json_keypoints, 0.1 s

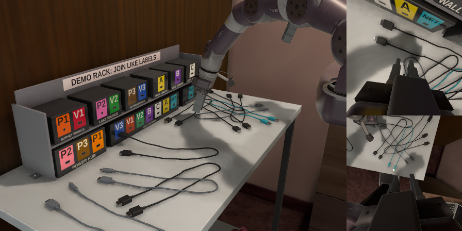R 332 -299 294, 27 11 -96, 34 -94 -1, 30. L 570 -71 48, 23 5 -97, 19 -98 0, 22. Base. Camera 38 977 490, 48 -79 -38, -85 -52 1
{"right": {"points": [298.9, -311.8, 408.7, 323.0, -275.4, 294.1, 340.1, -322.4, 293.7]}, "left": {"points": [541.9, -76.2, 164.1, 574.1, -91.4, 47.5, 566.0, -50.0, 47.5]}, "base": [0.0, 0.0, 0.000]}

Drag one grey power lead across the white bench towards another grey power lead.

{"right": {"points": [299.1, -311.5, 408.7, 323.1, -275.3, 294.1, 340.3, -322.2, 293.7]}, "left": {"points": [541.6, -77.4, 162.0, 574.4, -91.9, 45.5, 565.0, -50.8, 45.4]}}
